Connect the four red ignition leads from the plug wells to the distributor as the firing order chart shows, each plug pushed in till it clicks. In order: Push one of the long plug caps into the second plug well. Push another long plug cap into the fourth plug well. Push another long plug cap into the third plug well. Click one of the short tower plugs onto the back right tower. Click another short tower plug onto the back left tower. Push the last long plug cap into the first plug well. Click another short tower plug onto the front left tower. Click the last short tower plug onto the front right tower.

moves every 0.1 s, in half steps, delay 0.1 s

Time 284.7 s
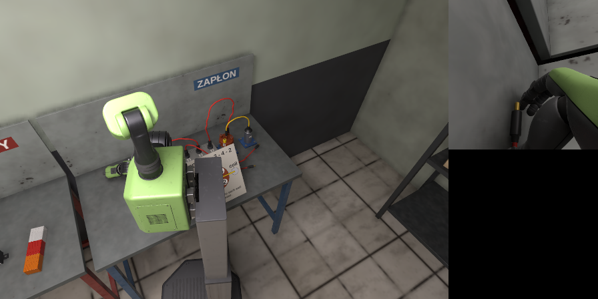C548 R342833500483581556402492483054t515512624i524581626m506582625r490540566e426749455

R496498507490516497500
R498500508492516498500
R499500506491514500500
R500498504493512501500
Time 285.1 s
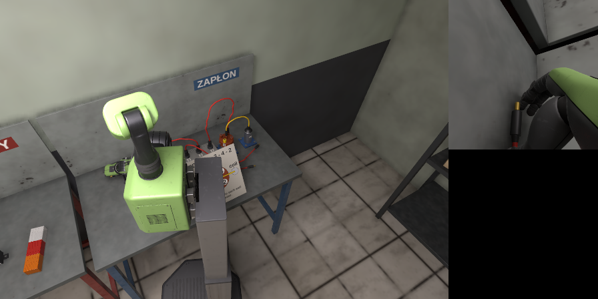C548 R342833501492586551400493497054t515512624i524581626m506582625r490540566e423748455

R500498504494510499500
hold
hold
hold
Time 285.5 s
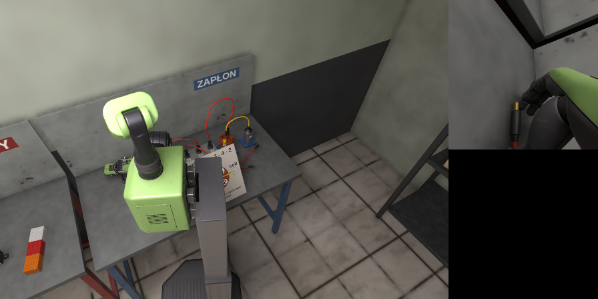C548 R342833502495587549400493502054t515512624i524581626m506582625r490540566e422748455

R500500500
hold
hold
hold
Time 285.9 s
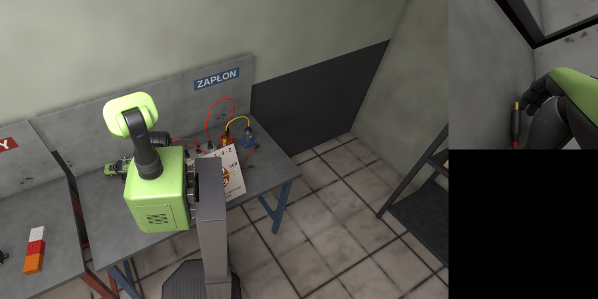C548 R342833502495587549400493501054t515512624i524581626m506582625r490540566e422748455

R500500500495508502500
R500498500487518502500
R497496501485522503500
R496496503484524505500
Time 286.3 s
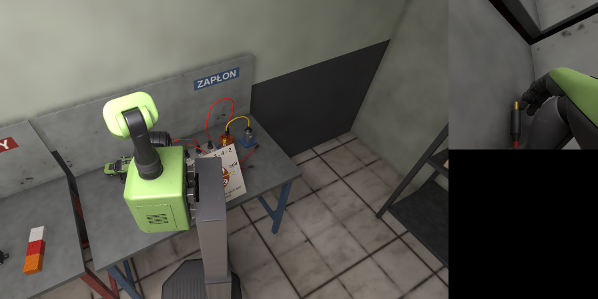C548 R342833502498590544401492511054t515512624i524581626m506582625r490540566e422748455

R496496503484526505500
R499496502484528505500
R499496502484528505500
R499498502484528505500
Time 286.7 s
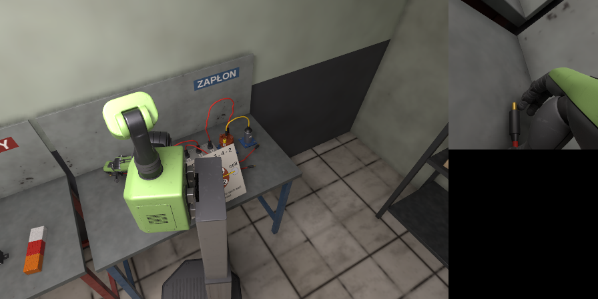C548 R342832502502595532405491531054t515512624i524581626m506582625r490540566e420747456

R499498502484528505500
R499498502485528506500
R499500502485528506500
R501500503485528506500
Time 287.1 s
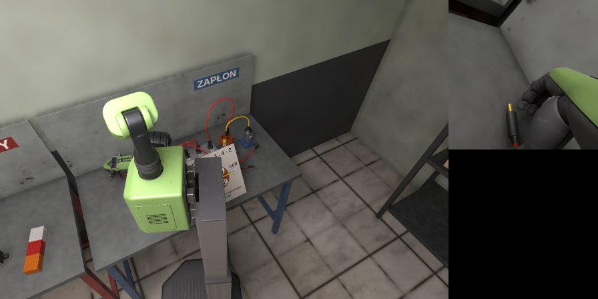C548 R342832502503598518416493554054t515512624i524581626m506582625r490540566e417746455

R499500502485528506500
R499498502487528507500t500505500i500496500m500496500
R500500500488528505500t500512500i500488500m500488500
R502500501488528505500t500505500i500498500m500498500
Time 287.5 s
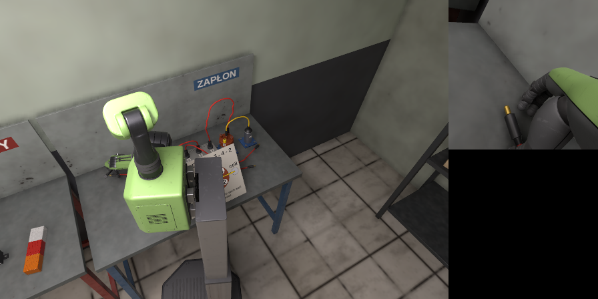C548 R341832502501600507430496572046t515516624i524577626m506578625r490540566e415746455

R501500503487528507500i500497500m500498500
R501500503487530507500t500503500i500496500m500496500
R502500501488528505500m500495500
R502502501491524504500m500495500
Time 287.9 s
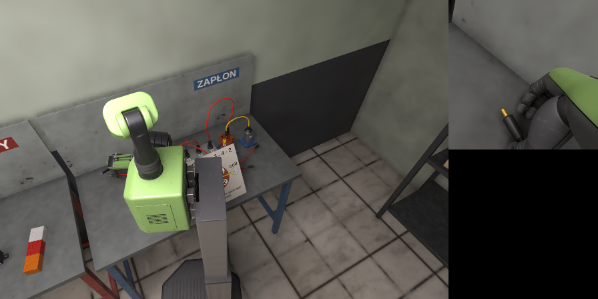C548 R342833501497600498448500585035t515521625i524571626m506572625r490540566e413745455

R499500502493520505500t500503499i500497499
R500500500494516503500t500509499i499495499m500495499r500500498
Rt500502500i500499500m500499500r500501500
R502498501500502500500t500505499i500498500m500497499r500500499
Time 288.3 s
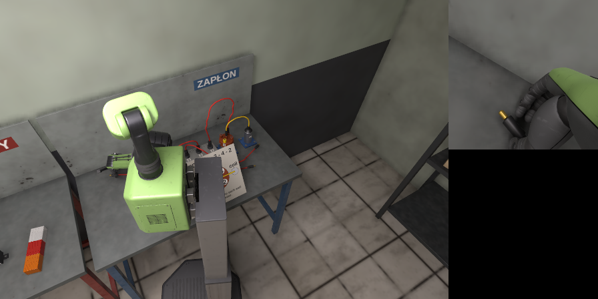C548 R341833501494600494458503591026t515527624i523567625m506569625r490540565e411744454

R500498500t500497500i500503500m500501500r500500501
hold
hold
Rt500498501
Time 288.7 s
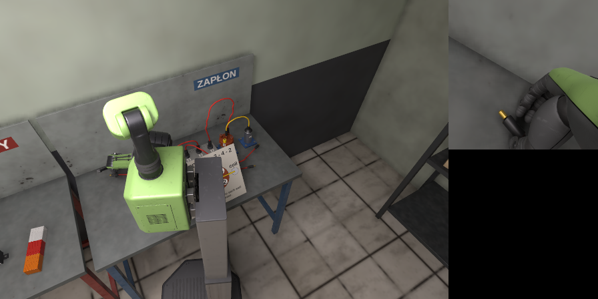C548 R341833502494600494458503591029t515525624i523569625m506569625r490540566e411744454

R500500500
hold
hold
R498500495497504505500
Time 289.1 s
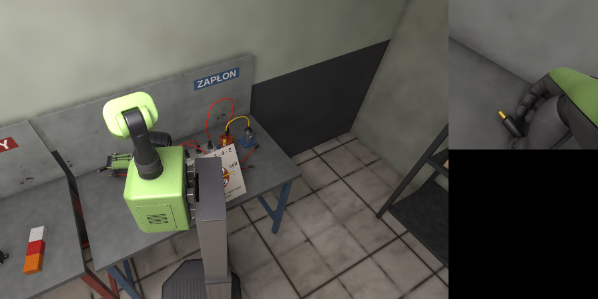C548 R342833502494600494458503591030t515524625i523569625m506569625r490540566e411744454

R496502491496508511500t500505500i500497501m500497501
R498502492t500506500m500496501
Rt500506500i500496500m500495500
R499502497500500500500t500505500i500493500m500494500
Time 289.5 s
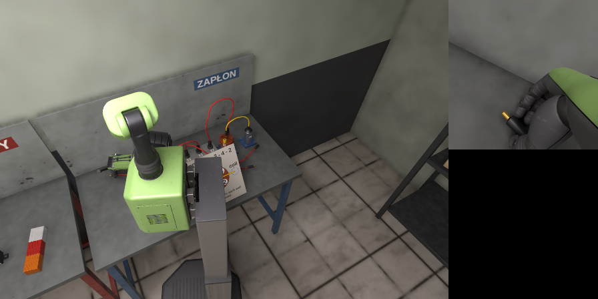C548 R341833500489599492461503592022t515529625i523567626m506565626r490540566e412745454

R500502500t500505500i500493500m500494500
R500500500t500505500i500494500m500495500
Rt500500499i500499500m500495500
Ri500500499m500495500
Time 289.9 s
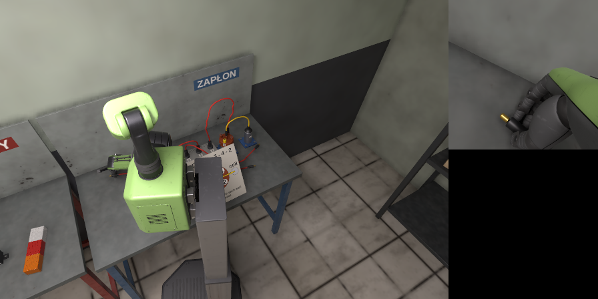C548 R341833500489599492461503592013t515532625i524562626m506559626r490540566e412745454

Rt500502499i500498499m500499500
Rt501511497i499493498m500498498r500500499
Rt501518495i499491498m500496497r500500497
Rt502522493i498489497m500492496
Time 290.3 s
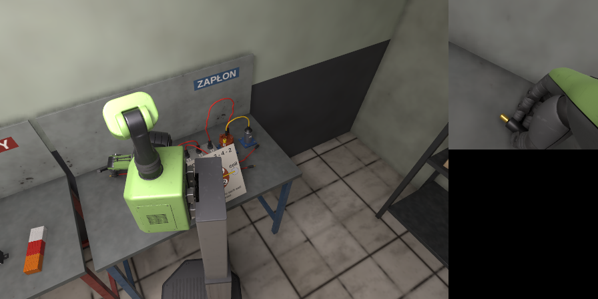C548 R341833500489599492461503592011t515533624i524560625m506558625r490540566e412745454

Rt502519494r500500497
R499494497501496498500i498489496m499491496r500500497
R499490497505492496500
R501488498506490494500r500500497
